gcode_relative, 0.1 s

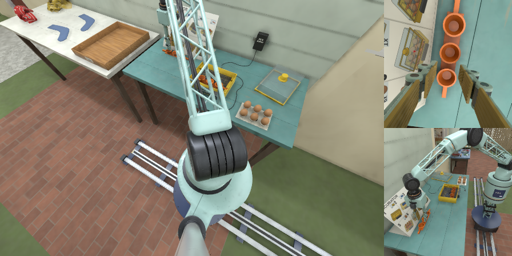R 714 -740 79, 0 0 -100, -1 100 0, 49. Base. Camera 13 153 736, 24 -43 -87, -87 -50 0

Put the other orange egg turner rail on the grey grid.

G91 G1 X0.0 Y0.0 Z-6.4 A0.0 B0.0 C0.0 S49.3
